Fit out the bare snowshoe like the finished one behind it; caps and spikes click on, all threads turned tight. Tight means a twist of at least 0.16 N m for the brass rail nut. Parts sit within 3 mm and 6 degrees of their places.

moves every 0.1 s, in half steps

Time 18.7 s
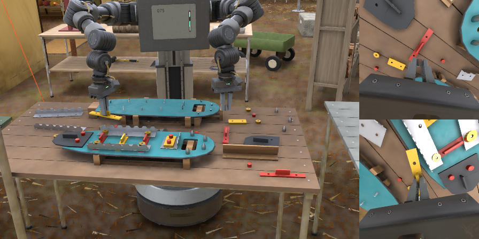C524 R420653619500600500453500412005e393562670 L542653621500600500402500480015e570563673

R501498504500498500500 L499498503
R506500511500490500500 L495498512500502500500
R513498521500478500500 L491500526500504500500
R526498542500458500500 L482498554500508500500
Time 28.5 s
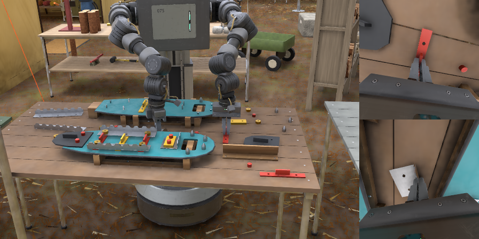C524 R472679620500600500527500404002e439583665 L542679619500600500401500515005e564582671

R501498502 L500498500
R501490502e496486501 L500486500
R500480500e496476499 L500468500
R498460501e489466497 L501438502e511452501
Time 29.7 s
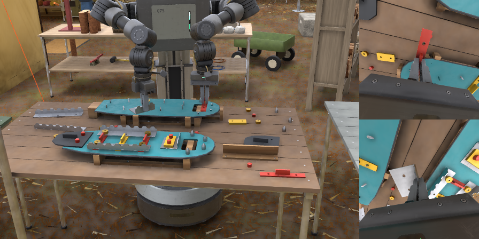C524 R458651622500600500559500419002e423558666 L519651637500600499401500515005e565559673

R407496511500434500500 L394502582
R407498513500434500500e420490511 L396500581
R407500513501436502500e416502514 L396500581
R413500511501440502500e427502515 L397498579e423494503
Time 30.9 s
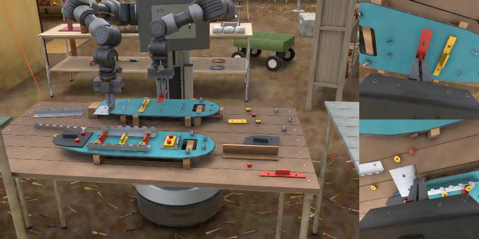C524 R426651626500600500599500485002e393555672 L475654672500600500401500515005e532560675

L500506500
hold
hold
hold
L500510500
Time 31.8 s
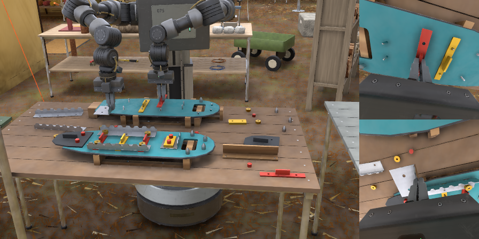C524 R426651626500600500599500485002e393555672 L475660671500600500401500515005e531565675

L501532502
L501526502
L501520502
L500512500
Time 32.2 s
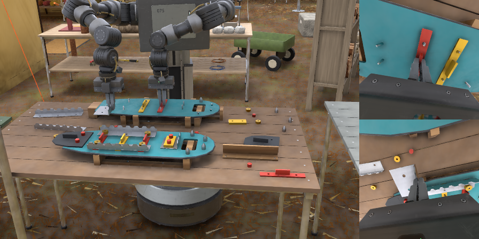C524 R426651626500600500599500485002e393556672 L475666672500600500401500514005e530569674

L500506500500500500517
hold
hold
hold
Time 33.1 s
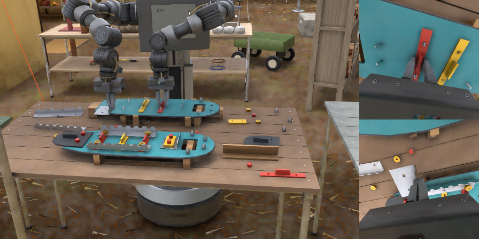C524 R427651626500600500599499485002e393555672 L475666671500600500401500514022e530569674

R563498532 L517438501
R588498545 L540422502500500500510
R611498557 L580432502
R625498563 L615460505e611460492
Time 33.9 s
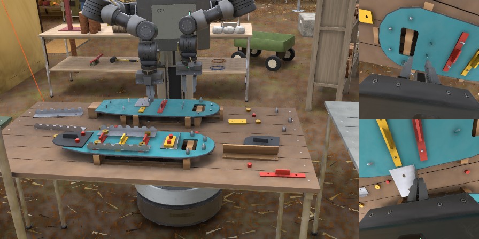C524 R468651647500600500599500485002e416556666 L510651672500600500401500514032e565556674

R626500567e608502497 L638500506
R626500565 L640500506
R617500559 L640500504502498499500
R603502553 L638500506
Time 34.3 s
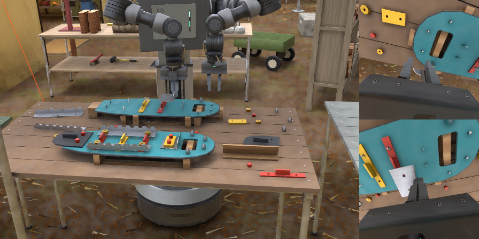C524 R493651659500600500599500485002e437557667 L538651673499600500401499513032e593556681

R583506543 L638498504499498498500e616498568
R563512534500500500500 L638498504499498498500e613498577
R536516520 L636500505e606502584
R515514508 L636500505
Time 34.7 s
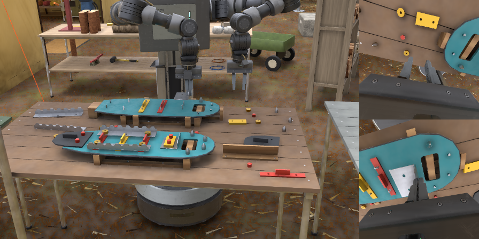C524 R507654666500600500599500485002e451560669 L566651674500600500401500511032e616557696

R503510501 L635500503500498500500
L637500503
R498502501 L636510505499498498500
L628522506e553518573
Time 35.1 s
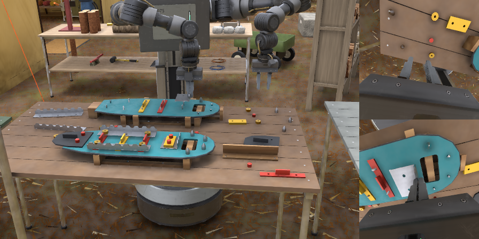C524 R507655666500600500599500485002e451561669 L593652674499600500401499510032e633560714

L591546503
L557564501
L523560501
L506540498
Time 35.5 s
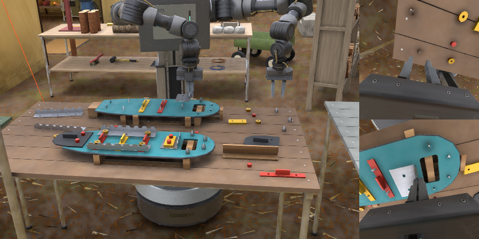C524 R507655666500600500599500485002e451561669 L607662675500600500400500510032e637566720

L497518499
hold
hold
hold
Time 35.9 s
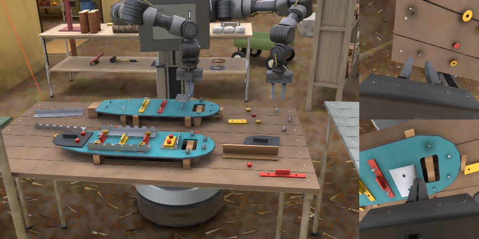C524 R507655666500600500599500485002e451561669 L607665675500600500401500510032e637567719

hold
hold
R501510502 L500508500
R501522504 L500520500
R501532502 L500540500e501534496
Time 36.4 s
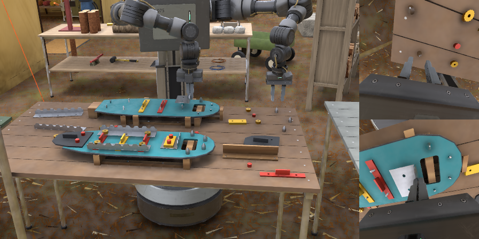C524 R507658667500600500599500485002e452563669 L607667674500600500400500510032e637568719

R500534500 L497552499
R500532500 L500556500
R501530502 L499550498
R498526501 L500538500
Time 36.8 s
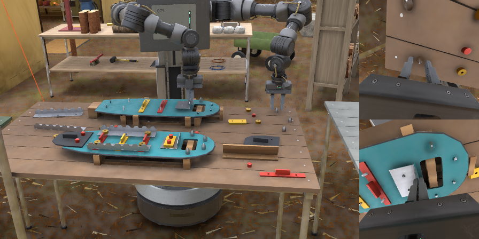C524 R507665667500600500599500485002e452568668 L607678674500600500400500510032e636575717

R498522501 L498524501
L498512501
R500506500500502500515 L498504501500498500468
R500502500
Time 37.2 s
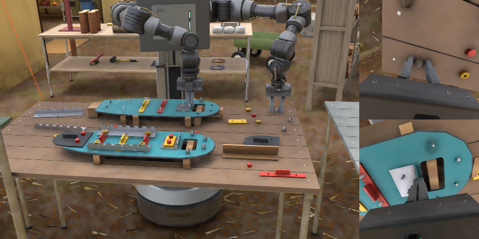C524 R507667667500600500599500485003e453570668 L607680674500600500400500509032e636577716

L500500500
hold
hold
hold
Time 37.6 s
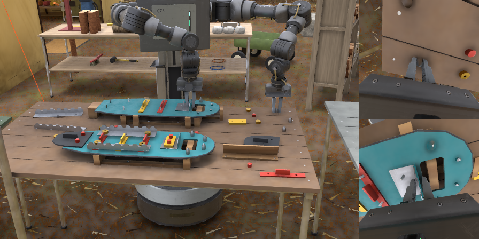C524 R507667667500600500599500484017e453570668 L607680674500600500400500509015e636577716

hold
hold
L500496500
R500492500 L500484500
R500482500 L500468500
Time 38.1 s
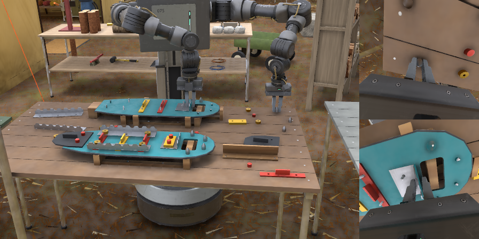C524 R507666667500600500599500484017e453570668 L607679674500600500400500509015e636577716

R498464501500498500500 L500436500
R497450497500496500500e495456504 L496408501
R488438481500486500500 L481386500
R477434461500474500505 L458384499e493438498
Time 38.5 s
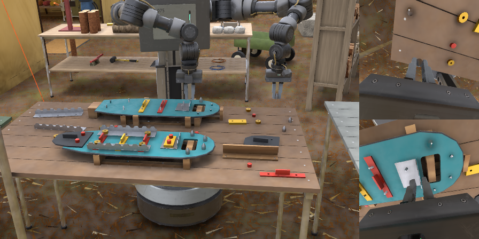C524 R506656664500600500600500491017e451562669 L605660674500600499400500509015e638569719

R462450441500460500500 L421414496e472450465
R453474425500450500500 L389452493e455462437
R447492414500444500500 L367482492e437478415
R448498409500444500500 L363494491e427484410
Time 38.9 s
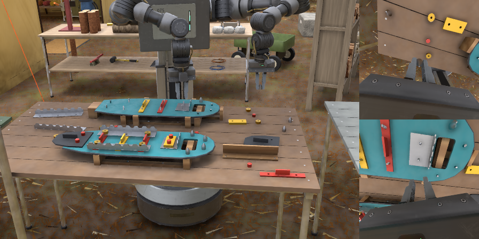C524 R497651649500600500597500525022e445555668 L583651673501600500400501509015e630561709

R449500413500444500500 L362500494e417488409
R451500419500444500500 L362500494e409490411
R456498428500448500500 L364500495e397494415
R460498433498454501500 L366500494e391496421
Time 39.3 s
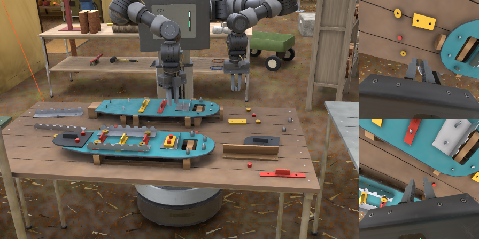C524 R487651634500600500581500558022e442554668 L555651672501600500400501509015e611559691

R468500445498464501500 L379500495e396484437
R476500457500472500500e499514496 L393502494e398478451
R485498473500480500500e499516496 L415508496e415486462
R491500484500488500500 L434514498
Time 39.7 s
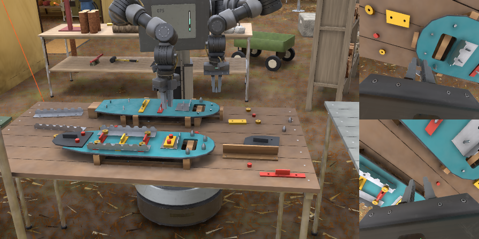C524 R483651626500600500569500572022e442556668 L535652671501600500400500509015e590556680

R496500493 L462516499
L485514499
L498510501
L500506500
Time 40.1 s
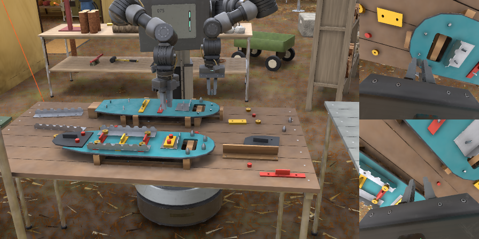C524 R482651625500600500569500573022e442556668 L532655671500600500400500509015e585558678

hold
hold
R500500500
hold
hold
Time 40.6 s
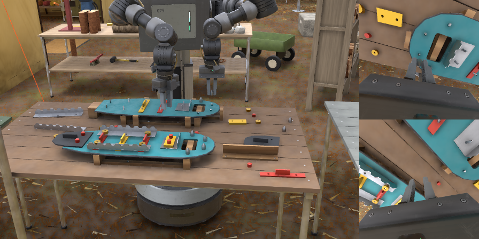C524 R482651625500600500569500573022e442556668 L532655671500600500400500509015e585558678

L500510500
L500522500
L501536502
L501542502
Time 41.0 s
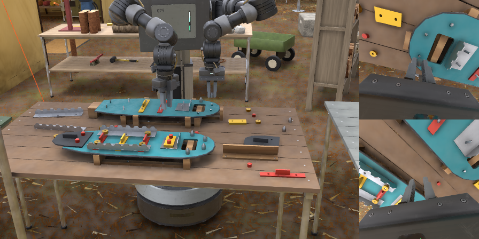C524 R482651625500600500569500573022e442556668 L532659671500600500400500509015e585562677

L500540500
L498534501
L498526501
L501520502
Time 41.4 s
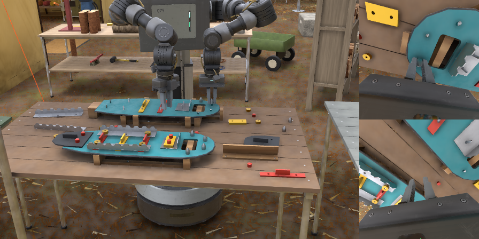C524 R482651625500600500569500573022e442556668 L531666671500600500400500509015e584567676

L500512500
L500508500500500500510
L500502500500500500509
hold
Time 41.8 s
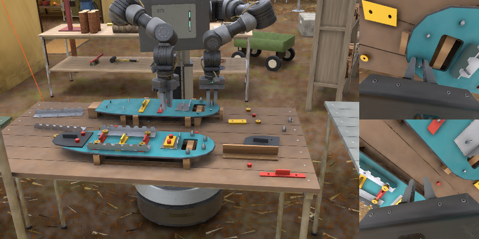C524 R482651625500600500569500573022e442556668 L532668671500600500400500509025e584569676

hold
L500496500
L500482500
L499466498
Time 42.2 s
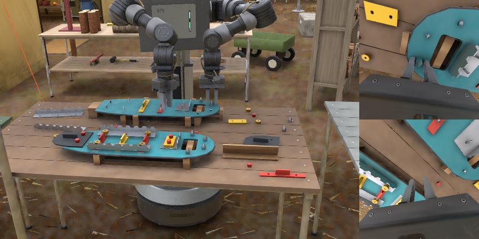C524 R482651625500600500569500573022e442556668 L532665671500600500400500509024e584568676

L499462498
L500470500500500500476
hold
L500494500
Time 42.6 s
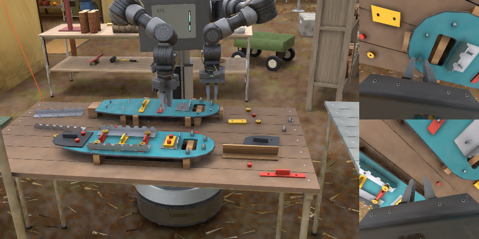C524 R482651625500600500569500573022e442556668 L532661671500600500400500509014e585564676

hold
hold
hold
hold
L500508500
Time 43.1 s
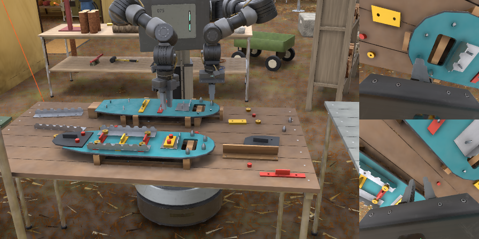C524 R482651625500600500569500573022e442556668 L532660671500600500400500509000e585563677

L500516500
L500518500
L500516500
L500522500e497510497
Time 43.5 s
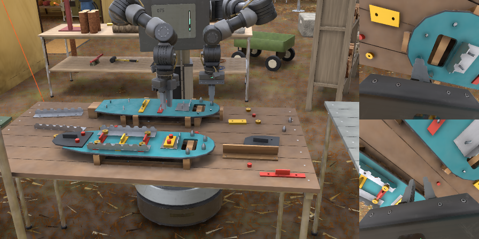C524 R482651625500600500569500573022e442556668 L531662671500600500400500509000e585565676

L501526502
L500528500
L500530500
hold
L500528500
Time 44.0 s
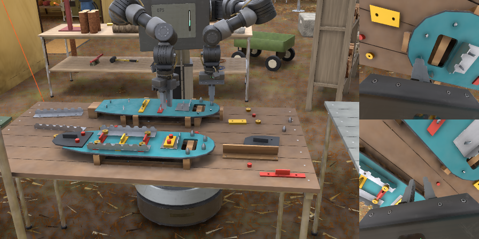C524 R482651626500600500569500573022e442556668 L531662671500600499400501509000e584564676

R508502498 L501516502
R517502501 L502500499
R529502505 L510468491501498502500
R535500510 L522438476501494502532
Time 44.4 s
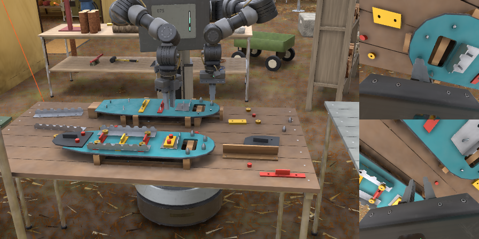C524 R486651626500600500569500573022e444556668 L533659669500600500400500508000e585563677

R530498514498498501500 L546434452500490500500
R520498510 L564456429500484500500
R509500503 L568482424500484500500
L558496433500486500500e525494513
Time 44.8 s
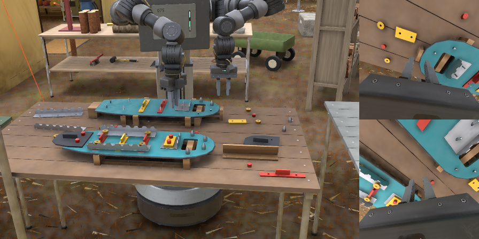C524 R490651628500600499568501573022e448557669 L544651656500600500400500499032e594557681

L542500453500490500500
L524498471
L511498488497498499500
hold
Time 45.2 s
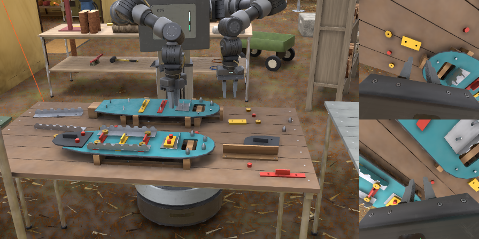C524 R490651628500600499568501573022e448557669 L549651651500600500400500495032e595557682

hold
hold
R500500500 B502500503
B510500514
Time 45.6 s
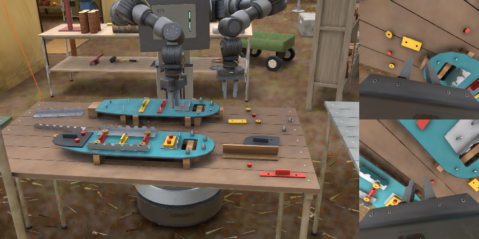C524 R490651627500600499568501574022e448557668 L550651651500600499400500495032e596557682

B520501530
R505504496 L505504496 B530501546
R508506493 L508506493503498501500 B538502558
L508504498 B545503567
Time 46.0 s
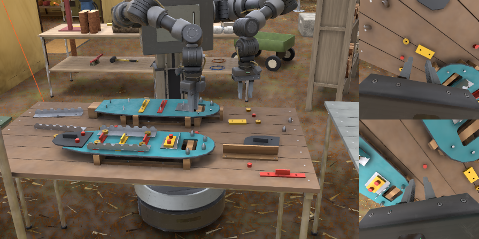C524 R514651615500600499557500582022e463557653 L569651647500600500402500480032e608557684

R504500501 B549503573
B549503572
B548504572
B545503568
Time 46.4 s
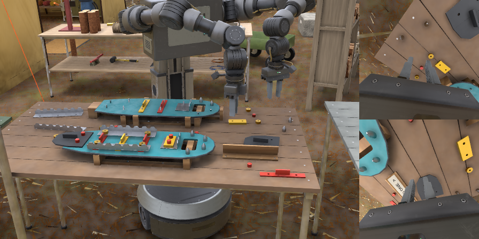C524 R552651603500600500538500593022e494557630 L599651646500600500409500459032e629557691

B540503557
B532502546
R496498501 L496498501 B522501532
R492496502 L492496502 B511501516
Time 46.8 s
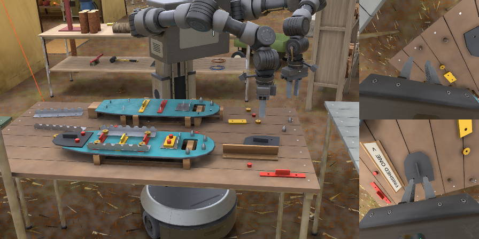C524 R575651600499600500526500597022e517557618 L617651649499600500414500448032e642557698

R490496501 L492496501
hold
hold
R502500499
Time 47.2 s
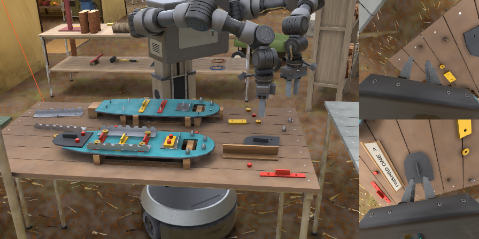C524 R574651601500600499526501597022e518557617 L615651649500600500414500448032e642557698

hold
hold
L498498501
hold
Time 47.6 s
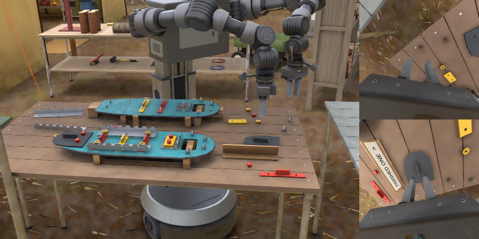C524 R574651600500600499526501597022e518557617 L616651649500600500414500448032e642557698

hold
hold
R500512500 L499512498
R499526498 L499528498
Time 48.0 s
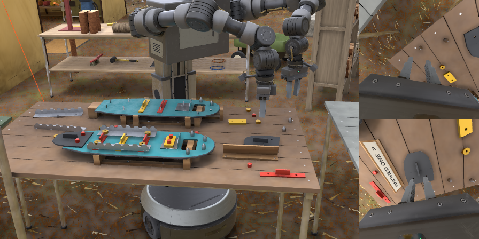C524 R574652600500600499526501597022e518557617 L616652648500600500414500448032e642557698

R498552494e506548494 L499556496
R498574492500502500500e506564492 L498578494
R498584492e506570494 L499588492
R500578494e507572496 L499584492
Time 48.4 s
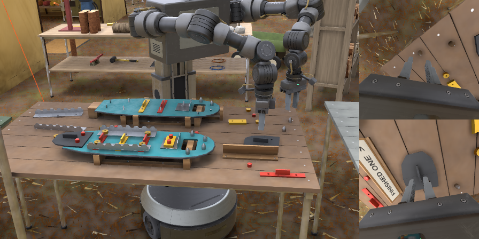C524 R574666599500600500527500596022e519568616 L616667647500600500414500448032e641567694

R499570496 L498574494
R498560501 L497562499
R498544501500500500500 L498546501
R500528500 L500530500
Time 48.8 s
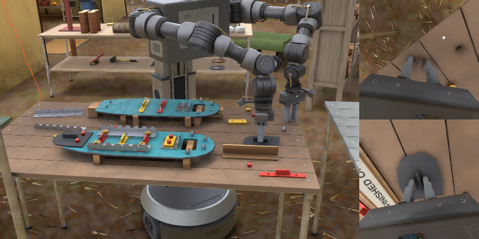C524 R574677599500600500527500596022e521579617 L615679647500600500414500448032e640576692

R500516500 L500516500
L500506500
hold
hold
R500500500500500500478 L501500502500500500468
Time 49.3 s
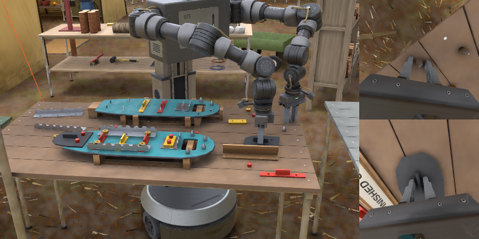C524 R574679599500600500527500596022e521581617 L615680647500600500414500448032e640577691

hold
hold
hold
hold
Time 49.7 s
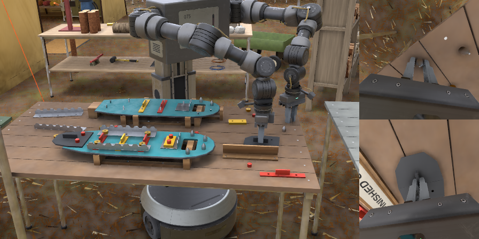C524 R574679599500600500527500596005e521581617 L615680647500600500414500448016e640577692

hold
hold
hold
R500492500 L500492500
R500478500 L500478500
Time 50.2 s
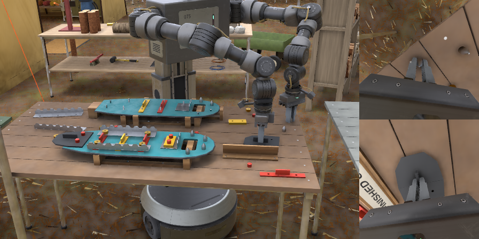C524 R574678599500600500527500596005e521580617 L616680647500600500414500448014e640577692

R500452500 L500450500
R500422500 L497416499
R499404503 L497398499e502424512
R498402501 L498396501e500426513
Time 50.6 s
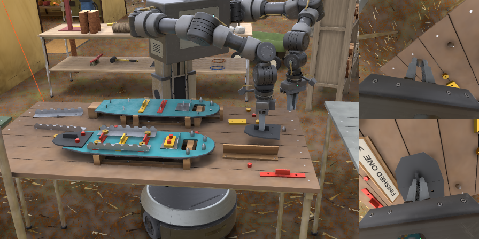C524 R574663599500600500527500596005e519570615 L615663647500600500414500448014e641567694

R499422503 L501418502e500444513
R500446500 L500444500
R500470500 L502470499
hold
